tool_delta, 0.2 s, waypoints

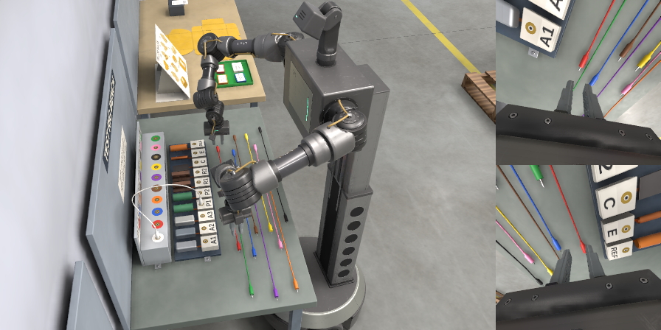R -160 1378 1642, -1 98 20, -100 0 -7, 26. L -64 1372 1113, 4 100 -9, 93 0 38, 18. Base. Camera 1494, -1 68 73, 100 2 0

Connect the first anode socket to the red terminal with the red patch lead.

R456504534497483492500 L516506534502486514500 B500500500
